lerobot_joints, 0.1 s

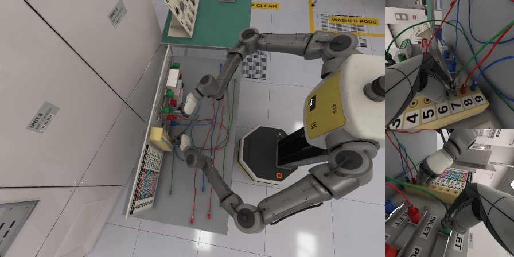R joints 62 36 -70 97 18 -34 -11, 762 31 1040, 87 2 -50, -2 100 0, 0, tips 17 39 134, 17 61 136, 7 49 68, -11 47 60. L joints 52 50 -80 86 15 -7 -6, 763 160 878, 79 0 -62, 0 100 0, 0, tips 17 -40 134, 17 -62 136, 7 -49 67, -11 -47 60. Torso joints 768. Base. Camera 546 369 1877, 12 -29 -95, -98 -16 -7
{"right_j1.pos": 62.0, "right_j2.pos": 35.7, "right_j3.pos": -69.9, "right_j4.pos": 96.8, "right_j5.pos": 17.7, "right_j6.pos": -34.1, "right_j7.pos": -11.3, "right_grip.pos": 0, "right_thumb_x.pos": 16.7, "right_thumb_y.pos": 38.9, "right_thumb_z.pos": 133.8, "right_index_x.pos": 17.3, "right_index_y.pos": 60.9, "right_index_z.pos": 135.9, "right_middle_x.pos": 7.2, "right_middle_y.pos": 48.7, "right_middle_z.pos": 67.5, "right_ring_x.pos": -10.8, "right_ring_y.pos": 46.7, "right_ring_z.pos": 60.5, "left_j1.pos": 52.4, "left_j2.pos": 49.5, "left_j3.pos": -79.5, "left_j4.pos": 85.9, "left_j5.pos": 14.7, "left_j6.pos": -7.0, "left_j7.pos": -6.2, "left_grip.pos": 0, "left_thumb_x.pos": 16.8, "left_thumb_y.pos": -40.1, "left_thumb_z.pos": 134.0, "left_index_x.pos": 17.1, "left_index_y.pos": -62.0, "left_index_z.pos": 136.0, "left_middle_x.pos": 7.1, "left_middle_y.pos": -48.5, "left_middle_z.pos": 67.3, "left_ring_x.pos": -11.0, "left_ring_y.pos": -46.8, "left_ring_z.pos": 60.4, "t1.pos": 767.6, "forward.pos": 0.0, "left.pos": 0.0, "turn_left.pos": 0.0}

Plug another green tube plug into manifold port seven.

{"right_j1.pos": 62.6, "right_j2.pos": 35.6, "right_j3.pos": -70.0, "right_j4.pos": 95.4, "right_j5.pos": 18.4, "right_j6.pos": -33.4, "right_j7.pos": -11.7, "right_grip.pos": 0, "right_thumb_x.pos": 20.6, "right_thumb_y.pos": 71.8, "right_thumb_z.pos": 117.8, "right_index_x.pos": 24.5, "right_index_y.pos": 26.4, "right_index_z.pos": 117.6, "right_middle_x.pos": 7.1, "right_middle_y.pos": 48.7, "right_middle_z.pos": 67.5, "right_ring_x.pos": -10.8, "right_ring_y.pos": 46.7, "right_ring_z.pos": 60.5, "left_j1.pos": 53.4, "left_j2.pos": 49.2, "left_j3.pos": -80.2, "left_j4.pos": 84.5, "left_j5.pos": 15.5, "left_j6.pos": -6.3, "left_j7.pos": -6.3, "left_grip.pos": 0, "left_thumb_x.pos": 20.8, "left_thumb_y.pos": -74.1, "left_thumb_z.pos": 117.5, "left_index_x.pos": 24.9, "left_index_y.pos": -26.8, "left_index_z.pos": 117.3, "left_middle_x.pos": 7.0, "left_middle_y.pos": -48.7, "left_middle_z.pos": 68.2, "left_ring_x.pos": -11.0, "left_ring_y.pos": -46.8, "left_ring_z.pos": 60.4, "t1.pos": 767.6, "forward.pos": 0.1, "left.pos": 0.0, "turn_left.pos": 0.0}
